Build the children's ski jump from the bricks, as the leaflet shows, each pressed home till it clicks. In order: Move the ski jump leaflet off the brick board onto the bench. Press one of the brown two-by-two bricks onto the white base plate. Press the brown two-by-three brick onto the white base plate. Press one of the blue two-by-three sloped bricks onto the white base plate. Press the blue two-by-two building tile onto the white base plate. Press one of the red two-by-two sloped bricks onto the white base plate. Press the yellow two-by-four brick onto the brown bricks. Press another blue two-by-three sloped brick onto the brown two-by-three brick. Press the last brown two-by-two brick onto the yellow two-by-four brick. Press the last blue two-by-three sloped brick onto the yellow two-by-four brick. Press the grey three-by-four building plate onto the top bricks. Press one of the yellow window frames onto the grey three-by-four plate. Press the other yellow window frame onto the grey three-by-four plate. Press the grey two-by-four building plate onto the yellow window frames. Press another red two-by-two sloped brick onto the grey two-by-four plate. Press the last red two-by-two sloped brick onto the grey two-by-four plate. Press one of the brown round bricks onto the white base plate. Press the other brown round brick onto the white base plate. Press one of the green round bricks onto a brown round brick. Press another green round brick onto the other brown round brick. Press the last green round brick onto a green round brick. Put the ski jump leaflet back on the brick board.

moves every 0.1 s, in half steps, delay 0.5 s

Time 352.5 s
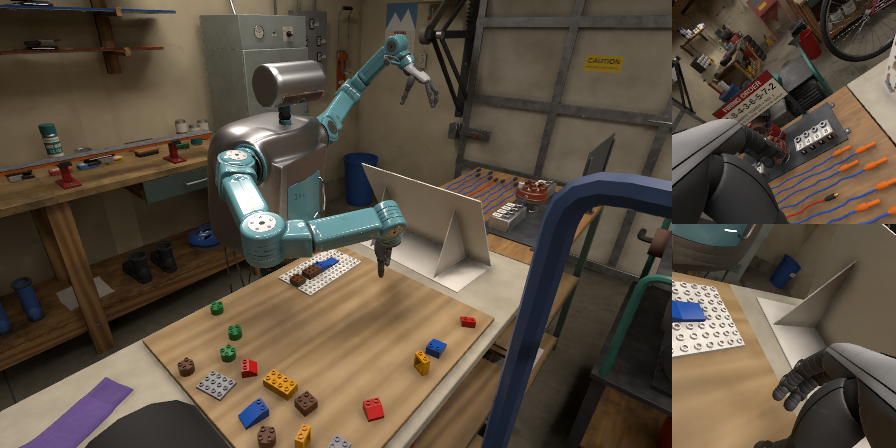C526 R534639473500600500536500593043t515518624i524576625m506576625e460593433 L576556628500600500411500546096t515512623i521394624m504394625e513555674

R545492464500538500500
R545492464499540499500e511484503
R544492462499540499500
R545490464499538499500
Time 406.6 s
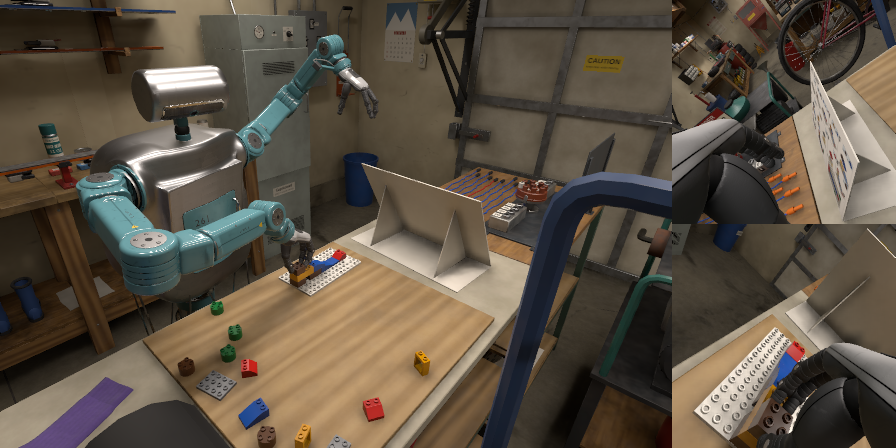C526 R472639477500600501565499576029t515525624i524569625m506569625e417586398 L516556580500600500412500548096t515512623i521394624m504394625e454555627

R500476492500504500500t500497500i500503500m500503500
R499456482500510500500i500501500m500501500
R497456462500520500500
R494470439500530500500i500499500e457476467
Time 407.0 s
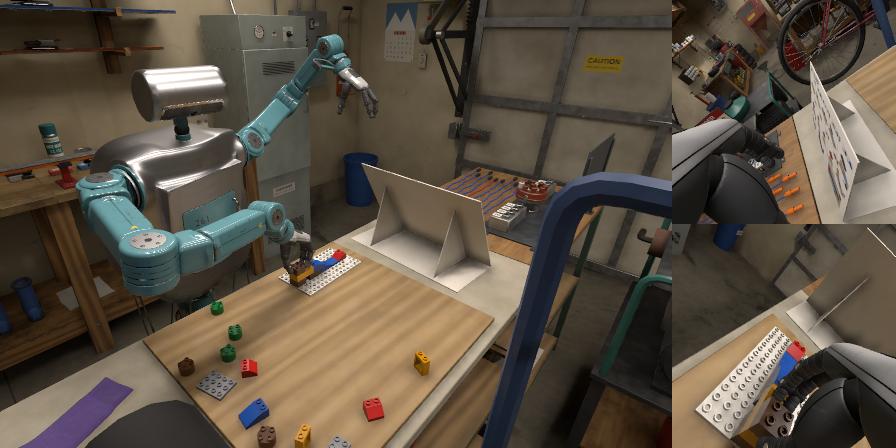C526 R472639477500600501565499576039t515520624i524575625m506574625e417586398 L516556580500600500412500548096t515512623i521394624m504394625e454555627

R494482428500536500500e448482464
R492490425500536500500e447490468
R492494425500536500500e444496471
R493498423500538500500e448498475
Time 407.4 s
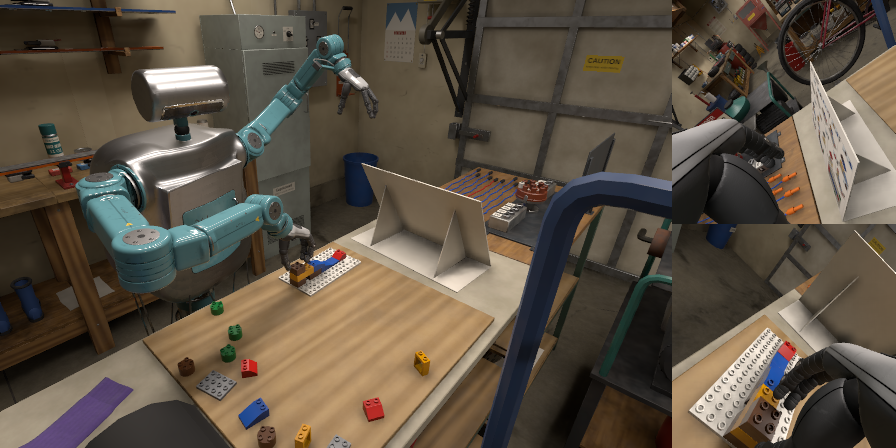C526 R472632472500600501571500570044t515517624i524577625m507576625e414582395 L516556580500600500412500548096t515512623i521394624m504394625e454555627

R493502423499538501500e451498478
R493504423499538501500
R494500425500538500500
R492502425500538500500
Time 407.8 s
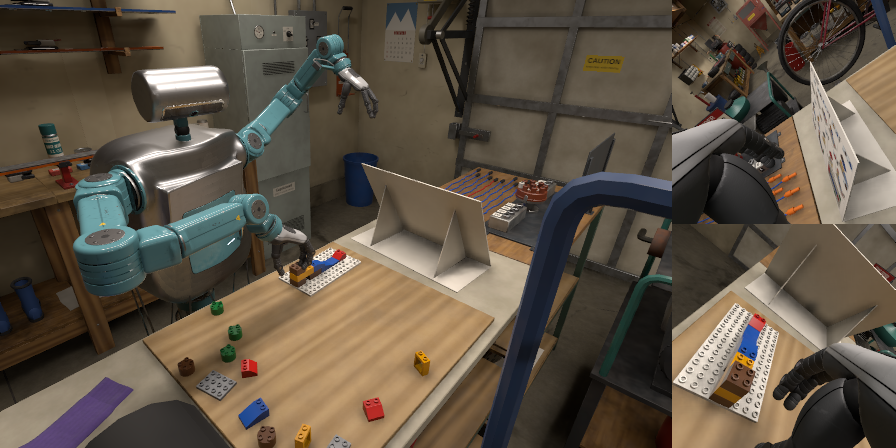C526 R470629457500600501587499549044t515517624i524576625m507576625e402580388 L516556580500600500412500548096t515512623i521394624m504394625e454555627

R492502425499538501500
R493502423499538501500
R494502425499536501500
R493502423499536499500
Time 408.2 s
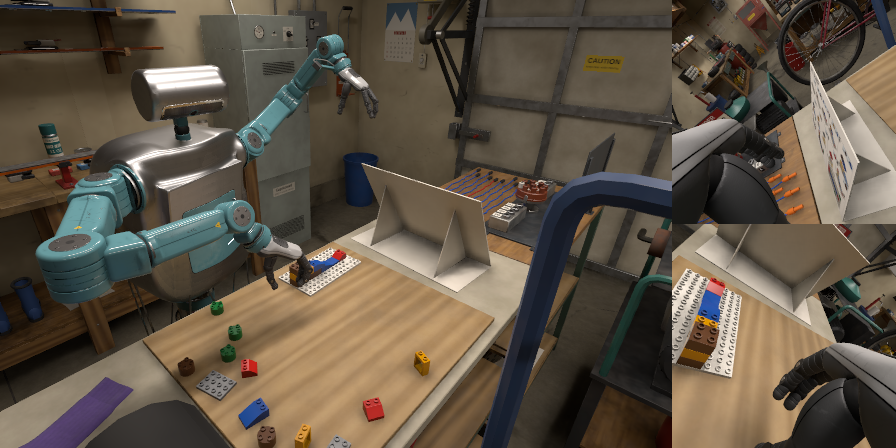C526 R469629441500600501597499523044t515517624i524576625m507576625e392580384 L516556580500600500412500548096t515512623i521394624m504394625e454555627

R492502425499538499500e470494495
R492502425499538501500
R494500425499538501500
R494502425500538500500
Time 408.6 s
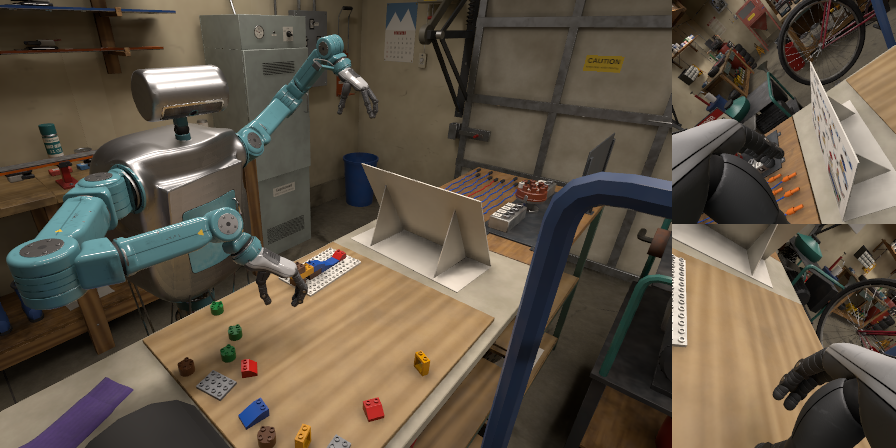C526 R467630422500600501600500493044t515517624i524576625m507576625e383580382 L516556580500600500412500548096t515512623i521394624m504394625e454555627

R493502423500538500500
R493502423499538501500
R492504425499536501500
R493506426500536500500
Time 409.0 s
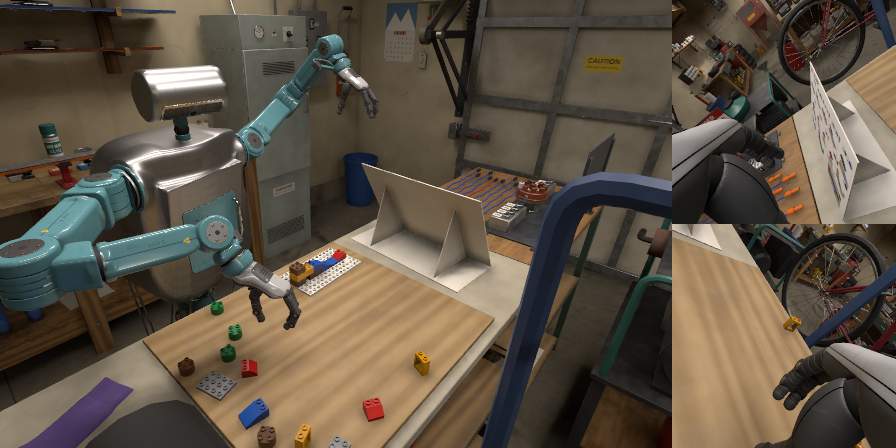C526 R466630408500600500595500468044t515517624i524576625m507576625e378580381 L516556580500600500412500548096t515512623i521394624m504394625e454555627

R493508426500536500500
R494510428499536501500e503498500
R494516436497532500500e503498500
R495520449499526499500
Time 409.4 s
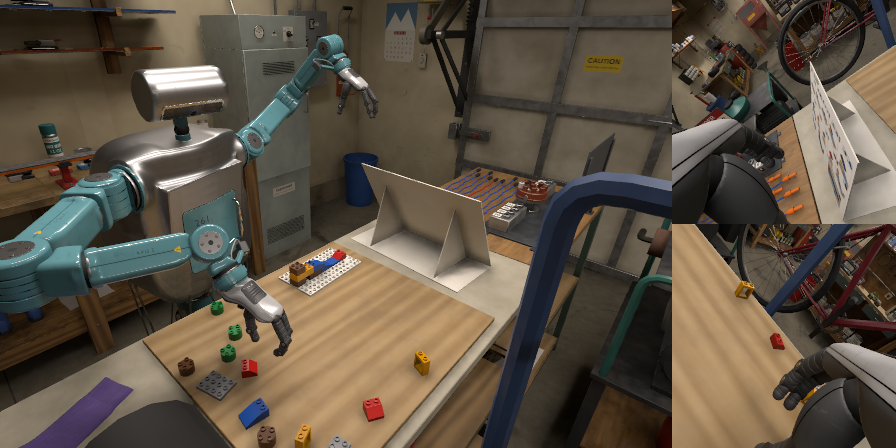C526 R464630392500600500583500444044t515517624i524576625m507576625e375580380 L516556580500600500412500548096t515512623i521394624m504394625e454555627

R496528470500516500500
R499530487
R500520497
R500508500
